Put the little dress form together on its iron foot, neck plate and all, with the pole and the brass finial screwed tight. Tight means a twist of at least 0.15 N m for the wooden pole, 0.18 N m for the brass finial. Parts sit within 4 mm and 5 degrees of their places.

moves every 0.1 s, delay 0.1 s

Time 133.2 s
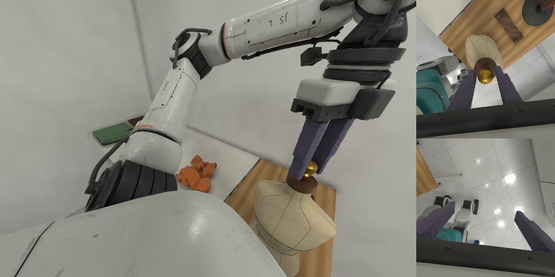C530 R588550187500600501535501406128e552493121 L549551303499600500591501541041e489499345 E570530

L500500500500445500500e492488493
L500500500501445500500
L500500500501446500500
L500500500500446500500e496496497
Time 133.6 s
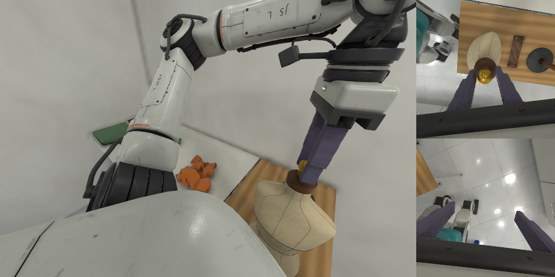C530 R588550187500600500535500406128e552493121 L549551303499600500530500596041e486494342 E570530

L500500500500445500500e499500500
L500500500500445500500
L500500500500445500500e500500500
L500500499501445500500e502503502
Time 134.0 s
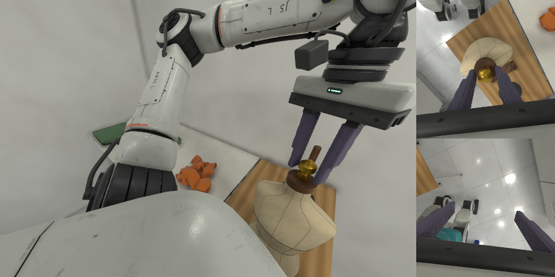C530 R588550187500600500535500406128e552493121 L549551303500600499448500585041e484492341 E570530

L500501500500445500500e501501501
L500500500500446500500e500501501
L500499500500449500460
L500500500500466500500
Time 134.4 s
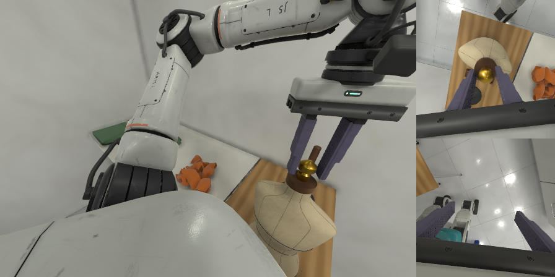C530 R588550187500600501535500406128e552493121 L549551303500600500402500518041e485493342 E570530

L500500500500484500500
hold
hold
hold
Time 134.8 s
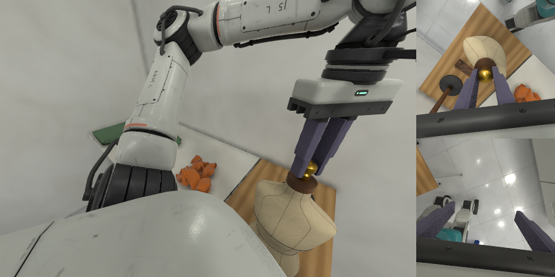C530 R588550187500600501535501406128e553493121 L549550303501600500401500484028e484492341 E570530

hold
L500500500500524500500
L500500500500547500500
L500500500500554500500
L500500500500554500500
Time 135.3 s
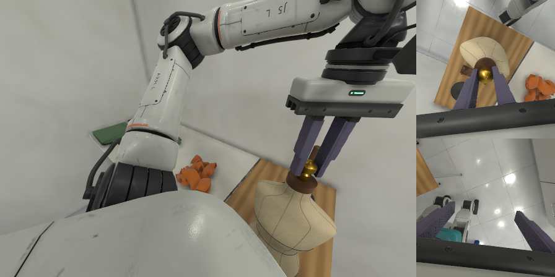C530 R588550187500600501535500406128e552493121 L549550303500600500402500520028e485495342 E570530

L500500500500555500500e507510505
L500500500500555500500
L500500500500555500500
L500500500500555500500e507509505
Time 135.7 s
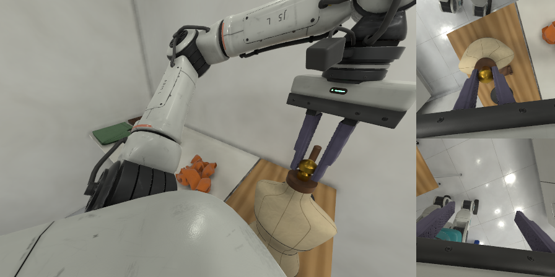C530 R588550187500600501535501406128e552493121 L549550303500600500450500587028e489500345 E570530

L500500500500555500500
L500500500500555500500
L500500500500555500500e505508503
L500500500500554499500
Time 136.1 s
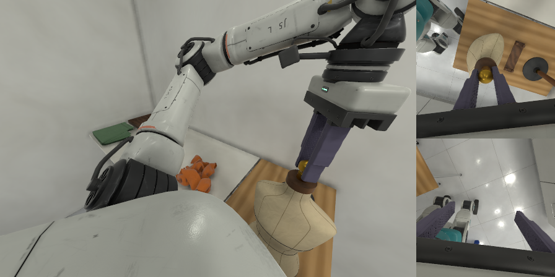C530 R588550187500600501535500406128e552493121 L549551303500600500533500595028e492505348 E570530

L500500500500554499500
L500500500500555500500
L500500500500555500500e503504501
L500500500500555499500e498499500
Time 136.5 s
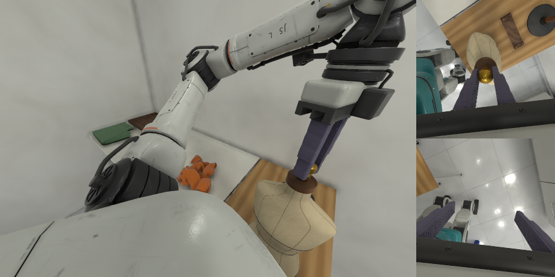C530 R588550187500600501535501406128e552493121 L549551303500600500592500539028e495509349 E570530

L500500500500555499500e498499500
L501500500500555499500e499499500
L501500500500555499500e501502501
L500500500500555499500e499501501
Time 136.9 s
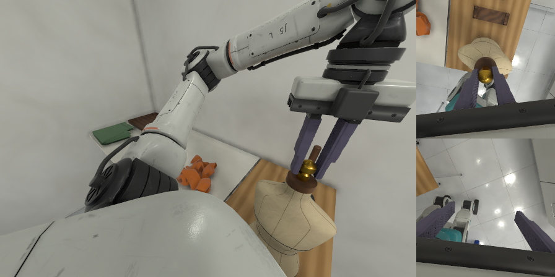C530 R588550187500600501535501406128e552493121 L549551303500600500590500456028e495508349 E570530

L500500500499555499500e499502501
L500500500499555500500e498500500
L501500500499555500500e499501501
L500500500499551500513
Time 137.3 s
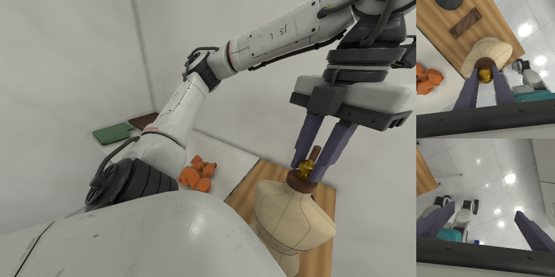C530 R588550187500600501535501406128e552493121 L549550303500600500526500404028e495508349 E570530

L500500500499534500500
L500500500499516500500
hold
hold
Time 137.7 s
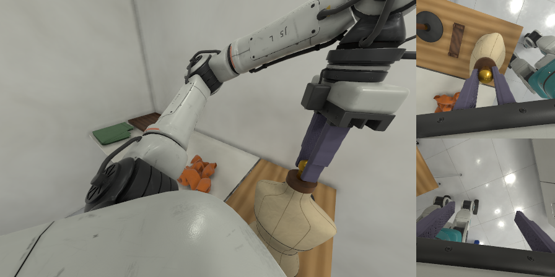C530 R588550187500600501535500406128e552493121 L549551303500600500473500404035e497511349 E570530

L500500500500500500500
hold
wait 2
L500500500500477500500e495495499
L500500500500454500500
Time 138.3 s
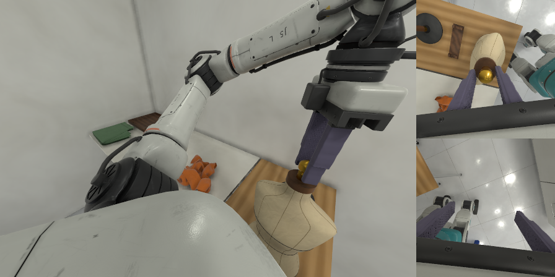C530 R588550187500600501535501406128e552493121 L549551303500600500477500403041e497511349 E570530

L500500499500448500500e493491498
L500500500500448500500
L500500500500447500500e493490497
L500500500500447500500
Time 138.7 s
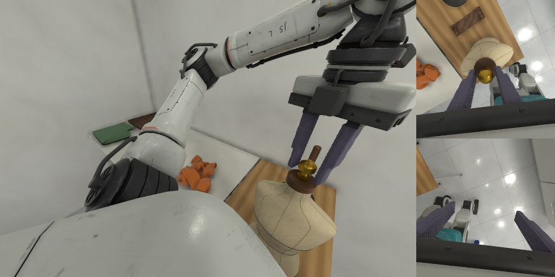C530 R588550187500600501535500406128e552493121 L549551303500600500555500416041e494507348 E570530

L500500500500447500500
L500500500500447500500e493491497
L500500500500447500500
L500500499500447500500e492489495
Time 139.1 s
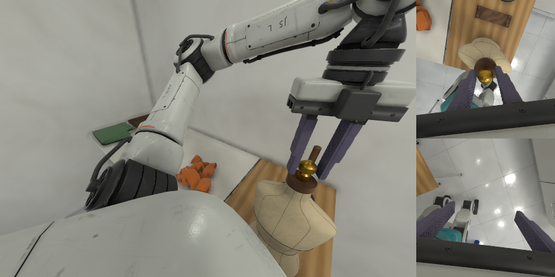C530 R588550187500600500535500406128e552493121 L549551303500600500599500483041e491503347 E570530

L500500500500447500500
L500500500500447499500
L500500500500447499500e492490495
L500500500500447500500
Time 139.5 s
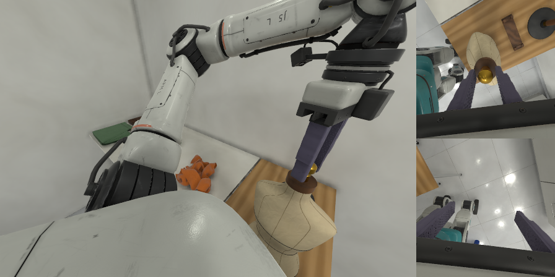C530 R588550187500600501535501406128e552493121 L549551303500600500580500561041e488499345 E570530

L500500500500447500500e493489493
L501500500500447500500
L500499500500447500500e496495496
L500500500500447500500
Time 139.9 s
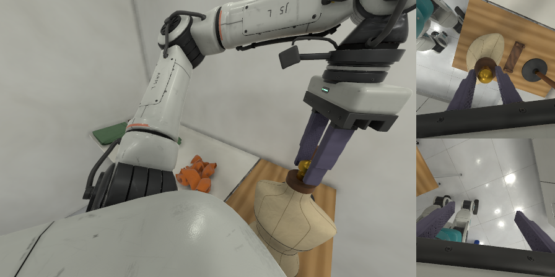C530 R588550187500600501535500406128e552493121 L549551303500600500510500600041e485494342 E570530

L500500500500447500500e499500500
L500500500500447500500e501503503
L500501500500447500500
L500500500500447500500e500500501
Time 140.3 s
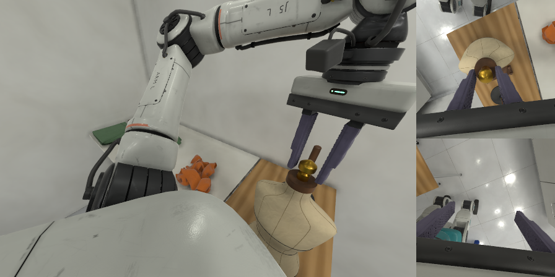C530 R588550187500600501535500406128e552493121 L549551303500600500434500575041e485493341 E570530

L500499500500447500500
L500500501500447500500e500500500
L500500500500447500500e500501500
L500500500500451500460e501502501
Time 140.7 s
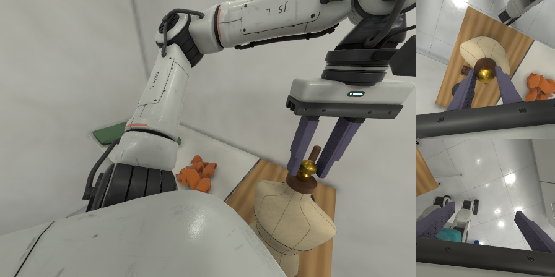C530 R588550187500600501535500406128e552493121 L549551303500600500400500502041e484493341 E570530

L500500500500467500500
L500500500500485500500
L500500500500495500500
hold
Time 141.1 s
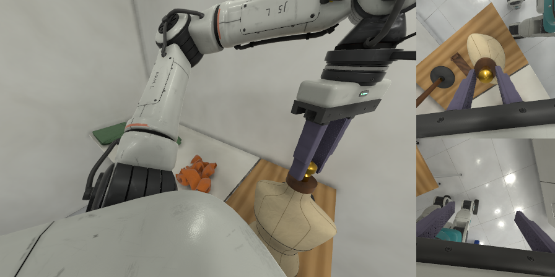C530 R588550187500600501535501406128e552493121 L549551303501600500408500461041e484493341 E570530

hold
hold
hold
hold
L500501500500511500500
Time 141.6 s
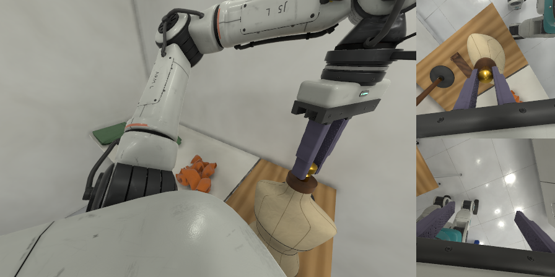C530 R588550187500600501535500406128e552493121 L549551303501600500408500461028e484493341 E570530

L500503500500530500500
L501506500500542500500
L500507500500545500500
L500507500500546500500
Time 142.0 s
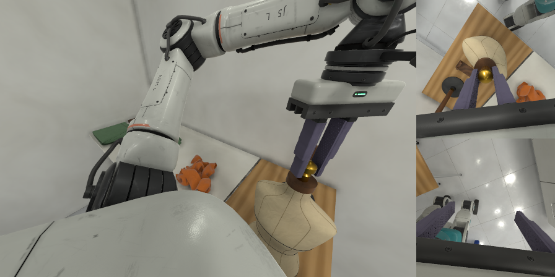C530 R588550187500600501535500406128e553493122 L549551303501600500400501499028e486496343 E570530

L500506500500546500500
L500506500500546500500
L500505500500546500500
L500505500500546500500
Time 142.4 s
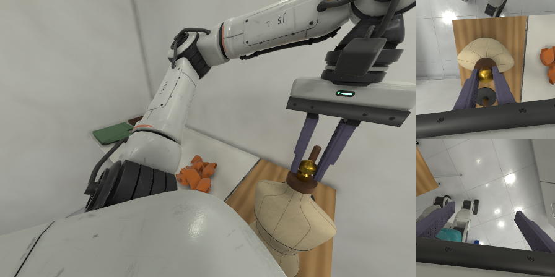C530 R588550187500600501535501406128e553493121 L549551303501600500423501564028e489501346 E570530

L500505500500547500500
L500506500500547500500
L500506500500546500500
L500505500500546500500
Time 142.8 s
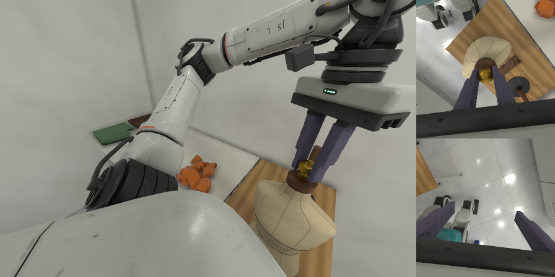C530 R588550187500600501535501406128e553493121 L549551303501600500483501599028e492505348 E570530

L500505500500546500500
L500506500501546500500
L500506500501546500500
L500505501501547500500
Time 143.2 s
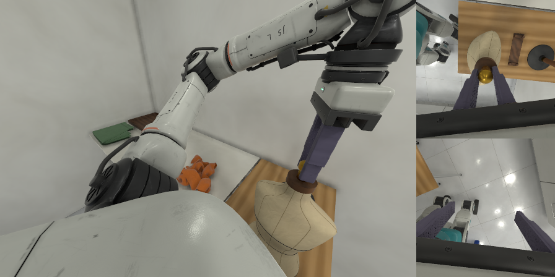C530 R588550187500600501535501406128e553493121 L549551303501600499551500586028e495509349 E570530

L500505501501547500500
L500505501501546500500
L500506501501546500500
L500505501500546500500
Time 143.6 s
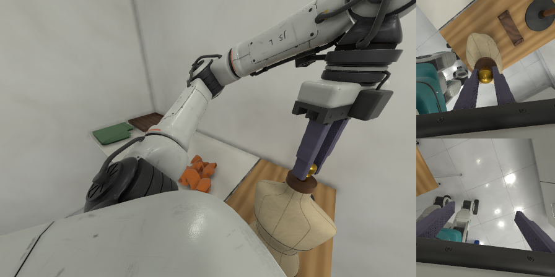C530 R588550187500600501535501406128e552493122 L549551303500600499595500532028e498513350 E570530

L500505501500546499500
L501505501500544499500
L501506501500540499500
L501506501500538499500
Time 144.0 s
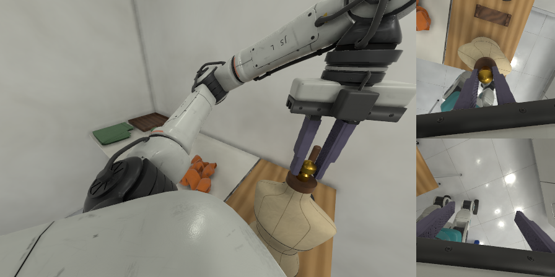C530 R588550187500600501535501406128e553493122 L549551303500600499594500465028e501518351 E570530

L501505501500537500500
L501505500500537500500
L501506500500537500500
L500506500500529500500
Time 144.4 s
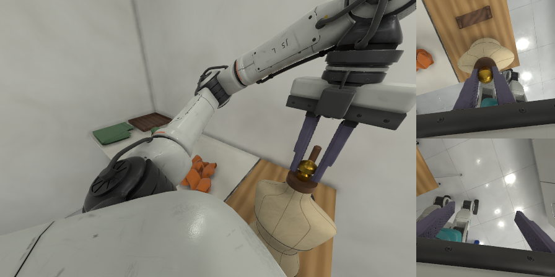C530 R588550187500600501535501406128e553493121 L549551303500600500560500420028e503520351 E570530

L500506500500515500500
hold
hold
Le496498501 E497500
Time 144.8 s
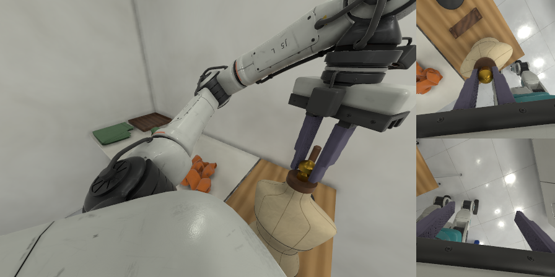C530 R588550187500600501535501406128e553493122 L549551303501600500539500408028e503520351 E570530

E481500
E452500
E422500
E404500
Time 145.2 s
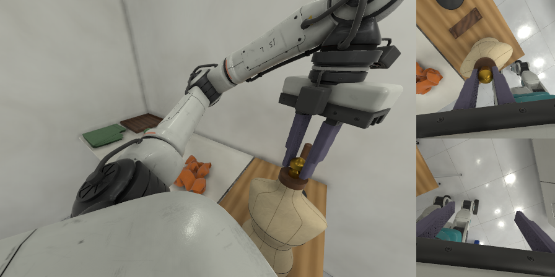C530 R591550194500600501542501409128e561493126 L543551307501600500546500411028e493519351 E566530

E407500
E430500
hold
hold
